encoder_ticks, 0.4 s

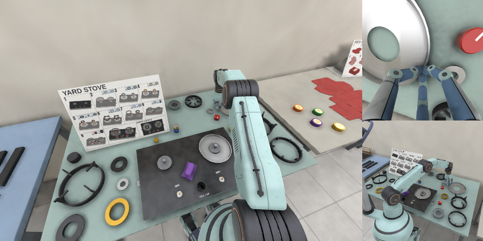R joints 31 59 49 -4 62 -98, 540 -385 17, -6 -13 -99, 36 92 -14, 0, tips 0 -9 145, 4 2 145, -5 3 145. Torso joints 220. Base. Head -28 49. Camera 44 174 684, 58 -30 -76, -46 -89 0
2401,2723,2607,2008,2752,935,0,0,-9,145,4,2,145,-5,3,145,220,0,0,2048,1733,2611

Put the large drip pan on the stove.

2382,2702,2633,1940,2739,988,49,0,23,119,-32,-19,103,32,-18,103,220,0,0,2048,1733,2611
